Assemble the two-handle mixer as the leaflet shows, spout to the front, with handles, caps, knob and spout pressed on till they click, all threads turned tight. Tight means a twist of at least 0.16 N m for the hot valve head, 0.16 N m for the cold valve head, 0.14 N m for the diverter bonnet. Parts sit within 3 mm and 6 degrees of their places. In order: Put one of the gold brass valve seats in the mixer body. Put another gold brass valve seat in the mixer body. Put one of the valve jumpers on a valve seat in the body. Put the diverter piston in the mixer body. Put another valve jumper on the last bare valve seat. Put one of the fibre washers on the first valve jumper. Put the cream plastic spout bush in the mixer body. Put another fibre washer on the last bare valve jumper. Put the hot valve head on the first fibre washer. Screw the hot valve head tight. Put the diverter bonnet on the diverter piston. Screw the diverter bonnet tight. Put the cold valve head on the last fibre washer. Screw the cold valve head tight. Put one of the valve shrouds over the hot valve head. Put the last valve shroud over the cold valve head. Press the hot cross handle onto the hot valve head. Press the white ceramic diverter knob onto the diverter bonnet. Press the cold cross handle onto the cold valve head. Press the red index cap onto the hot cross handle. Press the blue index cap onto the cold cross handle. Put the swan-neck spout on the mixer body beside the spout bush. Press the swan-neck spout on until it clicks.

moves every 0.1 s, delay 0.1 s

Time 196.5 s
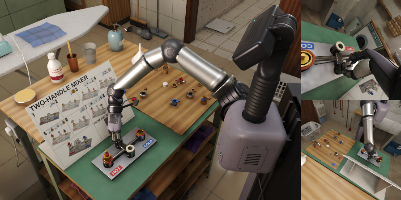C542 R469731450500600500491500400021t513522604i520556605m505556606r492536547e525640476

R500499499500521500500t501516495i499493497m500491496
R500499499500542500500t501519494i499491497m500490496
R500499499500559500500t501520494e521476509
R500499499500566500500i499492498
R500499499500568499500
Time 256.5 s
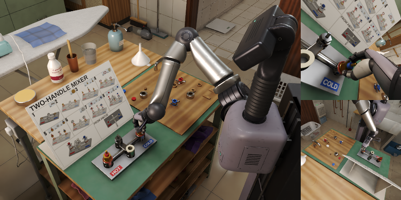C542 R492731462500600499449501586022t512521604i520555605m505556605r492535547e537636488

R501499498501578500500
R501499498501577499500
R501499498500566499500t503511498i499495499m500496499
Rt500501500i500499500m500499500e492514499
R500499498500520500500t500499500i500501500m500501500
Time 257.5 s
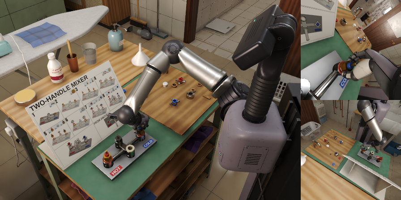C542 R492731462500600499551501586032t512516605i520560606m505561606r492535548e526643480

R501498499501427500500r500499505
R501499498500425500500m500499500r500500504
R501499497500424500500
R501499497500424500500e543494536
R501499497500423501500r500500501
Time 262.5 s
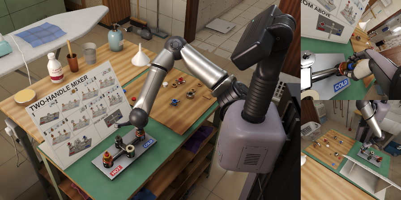C542 R491731462500600500512500599020t508523604i520553605m505557605r491536547e529641482

Rt512527490m499485494
R503498499
hold
hold
R501499499500500500500
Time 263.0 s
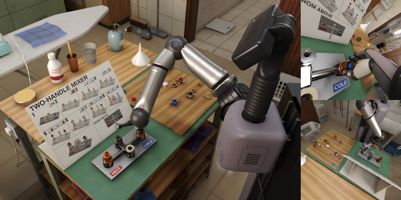C542 R491731462500600500503500600020t511523604i520553605m505557605r491536547e529641482

Rt510527489i498488496
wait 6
Rt509525490i497489496
Rt504513497i498495499m500493498
Rt499500500i501500500m500500501
R502498499t500498500i501502500m500502500
Rt500497500i500503500m500503500
Rt500497500i500504500m500504500
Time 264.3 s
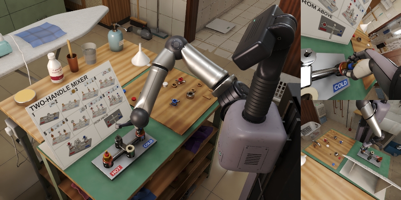C542 R491731462500600500503500600022t512522604i521554605m505558606r491536547e529641482

Rt500492500i500509500m500507500r500499502
Rt500494500i499509500m500504500r500498505
Rr501498506
Ri499502500r501499505
Rr500500504
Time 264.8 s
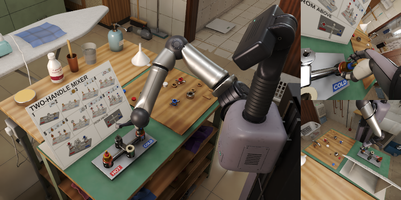C542 R492731462500600500504500600038t513514604i520565605m505565606r491534551e529641482

hold
Rr500500502
hold
hold
R501485499
R501471500500498500500
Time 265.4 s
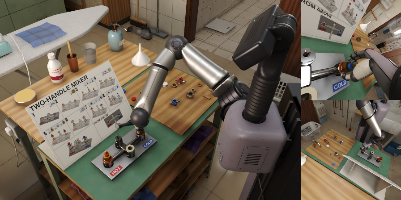C542 R492731462500600500504500600038t513514604i520565605m505565606r492534555e529641482

R501460506500492500500
R501458511500485500500
R501469511500486500500e526474507
Re516468488
Re506464470
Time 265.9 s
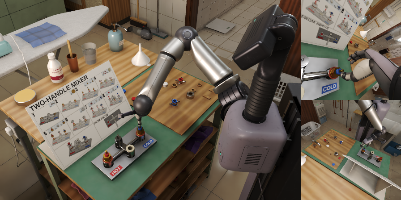C542 R492718464499600500492500600038t513514604i520565605m505565606r492534555e538634486

Re502463460
Re501465454
Re501467450
Re502471447
Re502476444
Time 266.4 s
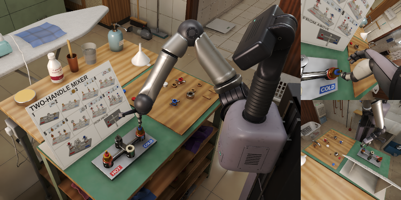C542 R492717465500600500489500599038t513514604i520565605m505565606r492534555e539620472

R500497504500498501500t500495500i500505500m500505499e504480449
R500494519500491501500e511484473
R501492536500484500500m500505500e518487500
R502492549500478500500
R503495555500476500500
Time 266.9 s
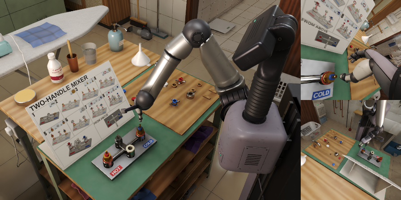C542 R492715472499600500478500598048t513509604i520569605m505570605r492534555e541612457

R503497556500474500500
R503499555501474500500
R503501555501474500500
R503503556501474500500
R503505556500474500500e517510534
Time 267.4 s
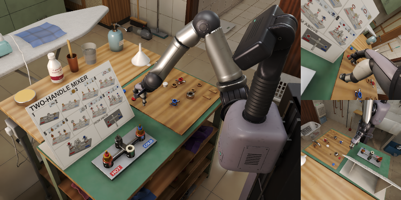C542 R493715494499600499446500584048t513509604i520570605m505570605r492534555e551611470

R503507556500474500500
R503509555501474500500
R503511555501474500500
R503515555501474500500
R503519553501474500500
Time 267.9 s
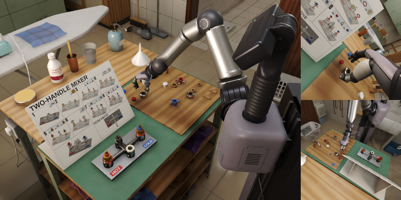C542 R493718517500600499420500560048t513509604i520570605m505570605r492534555e557616484

R503525548500474500500
R503529540500475500500
R503529528501478500500
R503525517501482500500e502530521
R502515508e501518512
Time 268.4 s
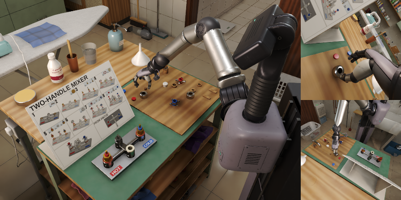C542 R494728533500600499404501529048t513509604i520570605m505570605r492534555e559630498

Re500510506
R500502500
R500501499500499500500
hold
hold
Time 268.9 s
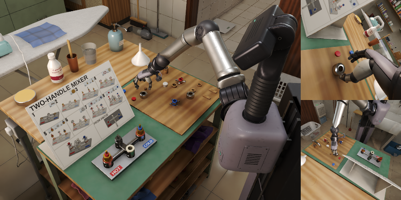C542 R494731535500600500403501522048t513509604i520570605m505570605r492534555e559635501

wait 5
R499509499
R499519499
R500526500501500501500
R500527500
R500522500
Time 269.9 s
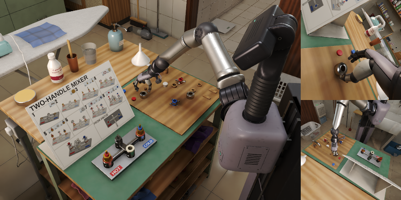C542 R494735535501600499402501522048t513509604i520570605m505570605r492534555e559639503

R500515499
R500508499
hold
hold
Rt500505500i500496500m500496500
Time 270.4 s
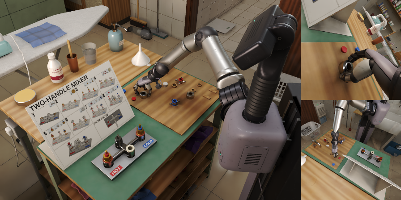C542 R494743535500600500403500522048t513509604i520570605m505570605r492534555e560644506

Rt500506500i500495500m500495500
Ri500495500m500495500
Rt500504500i500495500m500495500
Rt500499500i499500500m500495500
Rt500502500i500499500m500499499
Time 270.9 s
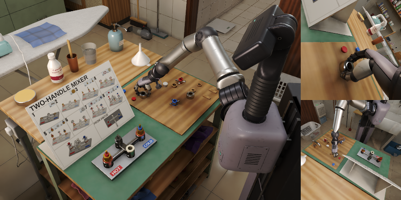C542 R494743535500600500403500522039t513513604i520565605m505565606r492534555e561644506

Rt500507499i500498500m500498499r500500499
Rt501513498i500495499m500497498r500500497
Rm500495499
Rt501512498i499494499m500494498
Rm500494499r500500498
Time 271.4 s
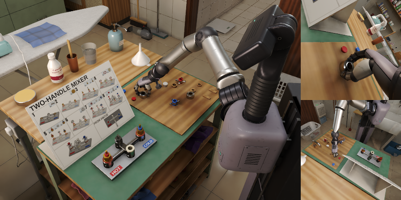C542 R494743535500600500403500522037t513515604i520564605m505565605r492534553e561644506

Rr500500498
Rr500500498
hold
Rr500500498
R500497499
R500485498
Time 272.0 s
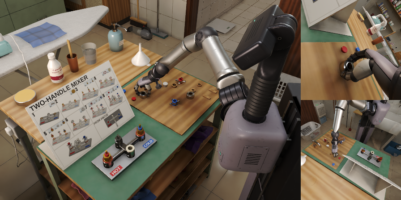C542 R494743535500600500403500522037t513515604i520564605m505565605r492534550e561644506

R499471495r500501498
R496457484500498500500
R492450471500496500500
R488452457500494500500
R485458447500494500500r500501499
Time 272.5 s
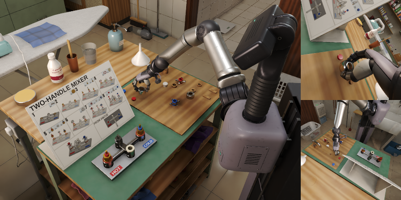C542 R493732531499600500402499521037t513515604i520564605m505565605r492535548e560635501

R483467440500494499500
R481473436500493499500
R480478433500493500500
R480481431500493500500
R480484431499493500500
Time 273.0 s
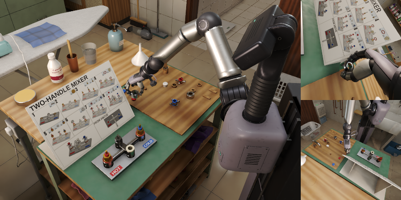C542 R485718506500600500401500511037t513515604i520564605m505565605r492536547e557621490

R480487430500493500500
R480489430500493500500
R480491430500493500500
R480493430500493500500
R480494429499493500500
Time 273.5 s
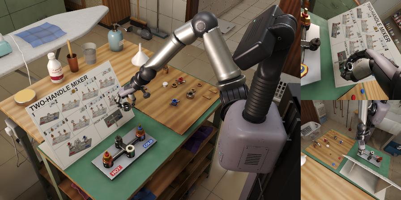C542 R476713479500600501400500502037t513515604i520564605m505565605r492536547e551615477

R480496429499493500500
R480497429499493500500
R480499429500494500500
R480501429500494500500
R480503430500493500500
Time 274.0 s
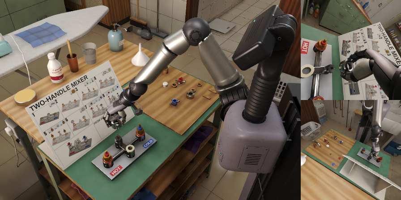C542 R468712451500600500400500493037t513515604i520564605m505565605r492536547e542613461

R481506432500493500500
R484509443499494500500
R489512456499495501500
R493515473e485513499
R497516486e486513511
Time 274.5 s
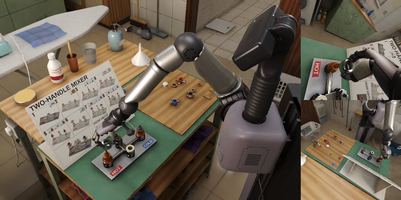C542 R461715429500600500401500485037t513515604i520564605m505565605r492536547e534616444

R499516495500499500500e488512517
R500515498
hold
R501505500
hold
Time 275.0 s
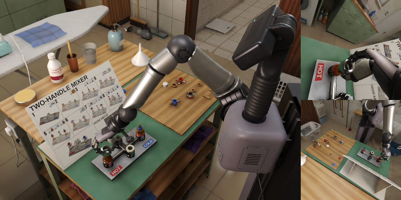C542 R460721427500600500401500483037t513515604i520564605m505565605r492536547e529621448

hold
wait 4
R501500499
hold
hold
hold
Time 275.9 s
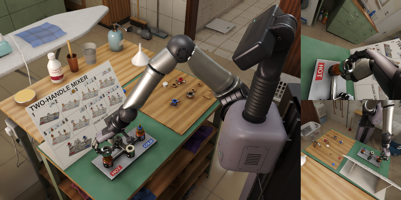C542 R460722427500600500401500483037t513515604i520564605m505565605r492536547e529622449

hold
R501501499
R501504499
R501506499
R501507499
R501507499
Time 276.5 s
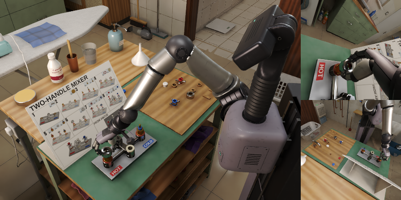C542 R461723427500600500401500483037t513515604i520564605m505565605r492536547e528622451

R501507499
R500507499
R500507499
R500506499
R501504499
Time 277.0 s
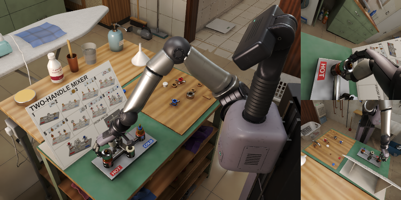C542 R461726426500600500401500483037t513515604i520564605m505565605r492536547e526625453

R501503500
R501503500
hold
R500502499
R501502499
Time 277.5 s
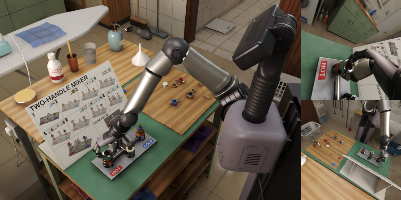C542 R461728427500600500401500483037t513515604i520564605m505565605r492536547e525626454

R501502499
R501503499
R501503499
hold
hold
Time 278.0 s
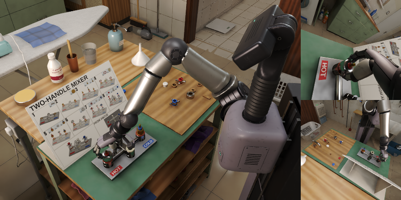C542 R461729426500600500401500483037t513515604i520564605m505565605r492536547e525628455

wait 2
Rt500506500i500497500m500497500
Rt499500500i500499500m500499500
Rt500498500i500502500m500501500
Rt500497500i500503500m500503500
Ri500503500
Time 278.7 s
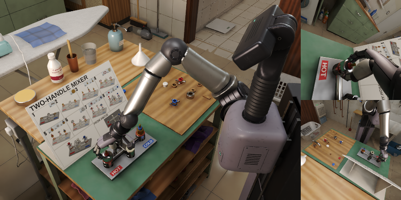C542 R461729426500600500401500483040t512513604i520565605m505565606r492536547e524628455

hold
Rt500499500m500501500r500499503
Rr500498505
Ri500501500r500498507
Rt500499500
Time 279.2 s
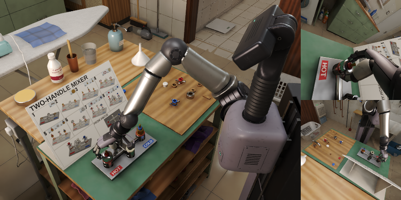C542 R461729427500600500401500483044t512511604i520568605m505568606r492534550e524628455

Rr500500504
hold
hold
R500484499
R500471499
R500471499e516475472
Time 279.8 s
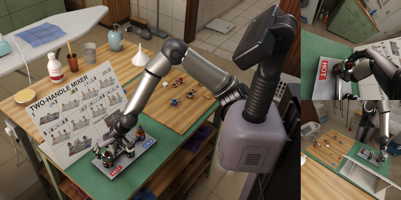C542 R461729427500600500401500483045t512510604i520568605m505568606r492534555e525627455

R501481499e512483473
Re506491478
hold
Re502497487
hold
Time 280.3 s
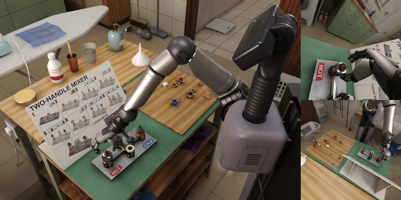C542 R460721426500600500401500483045t512510604i520568605m505568606r492534555e529621446

Re502499489
hold
hold
Re501499491
hold
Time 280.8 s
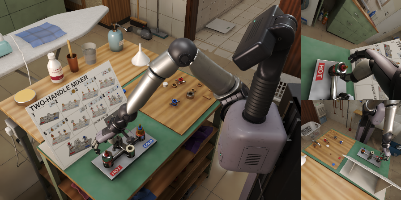C542 R461721426500600500401500483045t512510604i520568605m505568606r492534555e529620442

hold
Re501499489
hold
Re502500486
hold
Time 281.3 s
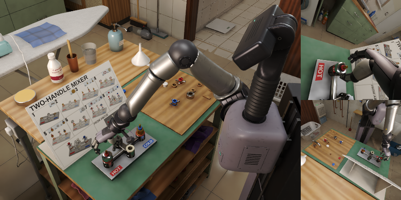C542 R460721427500600500401500483045t512510604i520568605m505568606r492534555e530620439

R504496503t500498500i500502500m500502500e505497488
R513487513e513487500
R524480526500501500500e521479511
R535482538e525476517
R544488548e526478518
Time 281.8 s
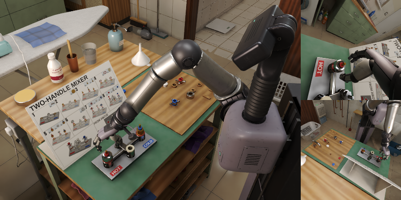C542 R462720429500600500401500483048t512509604i520570605m505570605r492534555e533617437

R549494553e523481516
R550498555e521484517
R551499556e519487521
R551500556500501500500e519489527
R551501556
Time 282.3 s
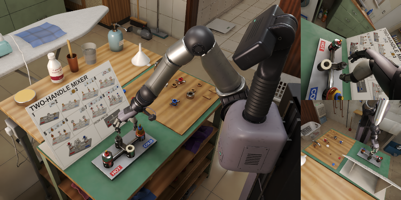C542 R479716448499600500401499484049t512509604i520570605m505570605r492534555e542610443

R551502556
R551503556501501499500
R551503555e514498528
R552504555e501503516
R551504555500501499500e492507511
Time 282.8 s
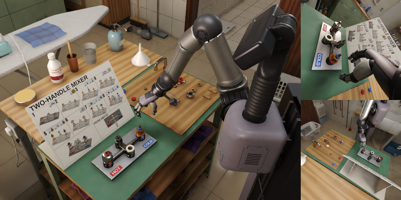C542 R501716473499600500401499485049t512509604i520570605m505570605r492534555e550607457

R551504555e486511514
R551504556500501499500e490513524
R551505556e498513534
R551506556
R551507556501501499500
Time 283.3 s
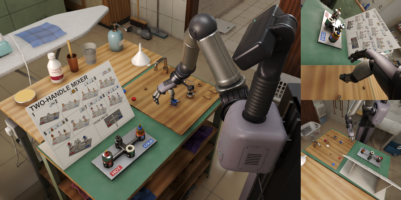C542 R521718496499600500401499486049t512509604i520570605m505570605r492534555e547611465

R551509556
R551511555501501499500
R550513555
R549517554
R546521550500501500500e522531545
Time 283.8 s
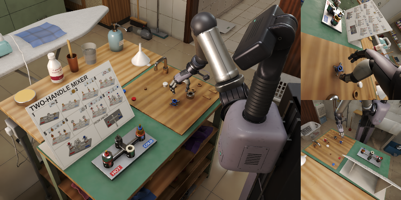C542 R539721516499600500401499487049t512509604i520570605m505570605r492534555e551619483

R536524539
R525524526
R514517514
hold
hold
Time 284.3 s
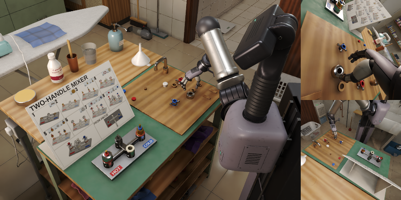C542 R555731533499600499401499488049t512509604i520570605m505570605r492534555e558630497

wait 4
R499499499
hold
hold
R499509499
R499520499
R499527499
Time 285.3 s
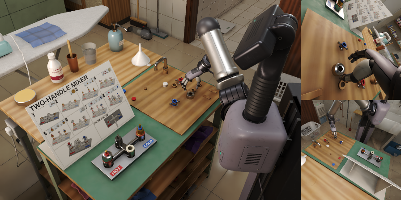C542 R555732534500600500401499488049t512509604i520570605m505570605r492534555e559631498

R500528499
R499522499
R500516499501500499500
hold
R500504499
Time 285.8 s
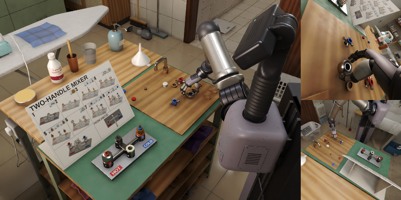C542 R555741534500600500401499488049t512509604i520570605m505570605r492534555e561637502

hold
Rt500505500i500495500m500496500
Rm500495500
Rt500505500i500495500m500495500
Rt500505500i500495500m500495500
